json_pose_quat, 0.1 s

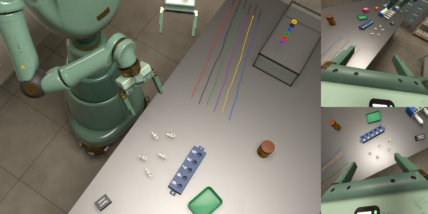R 460 -126 245, 56 -7 -83, -13 -99 0, 110. L 340 174 209, 51 -71 -48, -81 -58 -1, 110. Camera 828 -529 1376, -26 33 -91, 75 66 3
{"right": {"position": [0.460, -0.126, 0.245], "rotation": [0.018, 0.953, -0.060, 0.295], "gripper": 0.110}, "left": {"position": [0.340, 0.174, 0.209], "rotation": [0.227, 0.765, -0.396, 0.454], "gripper": 0.110}}

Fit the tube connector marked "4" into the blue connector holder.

{"right": {"position": [0.459, -0.126, 0.223]}, "left": {"position": [0.340, 0.173, 0.209], "rotation": [0.228, 0.764, -0.397, 0.455]}}
